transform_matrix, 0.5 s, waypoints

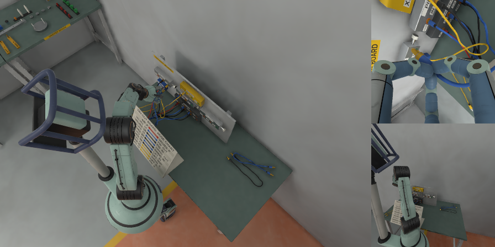R 450 332 1109, 61 3 -80, -80 7 -60, 2, tips 0 -9 130, 9 1 134, -9 1 134. Base. Camera 66 -338 2278, 28 32 -90, 72 -69 -2
matrix: -0.035 -0.795 0.605 0.450 -0.997 0.068 0.033 0.332 -0.067 -0.602 -0.796 1.109; gripper: 0.002; thumb: 0.000 -0.009 0.130; index: 0.009 0.001 0.134; middle: -0.009 0.001 0.134
base: 0.000 0.000 0.000

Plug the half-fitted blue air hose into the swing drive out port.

matrix: 0.045 -0.769 0.638 0.489 -0.999 -0.027 0.038 0.498 -0.013 -0.639 -0.769 1.035; gripper: 0.000; thumb: 0.000 -0.005 0.127; index: -0.006 -0.003 0.123; middle: 0.006 -0.004 0.123
